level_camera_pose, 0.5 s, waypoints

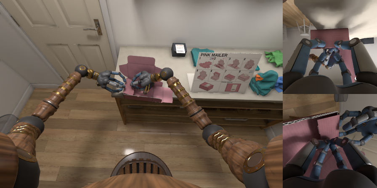R -59 782 570, -76 63 19, -26 -55 79, 0, tips 0 -10 178, 13 0 179, 0 9 179, -13 -1 180. L -141 773 559, 86 50 -3, -30 56 77, 49, tips 0 34 178, 34 0 178, 0 -34 178, -34 0 178. Base. Head 0 58. Camera 1678, 0 85 53, 100 0 0
R485696393424563519474445579000t500500500i500500500m500500500r500500500 L465693390586550497470556577049t500500500i500500500m500500500r500500500 B500500500 E500500

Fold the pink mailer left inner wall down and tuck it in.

R485698393425563521477445580000t500502499i495500497m500495497r506500497 L467694391586550493474556579050i501500500m500499500r499500500
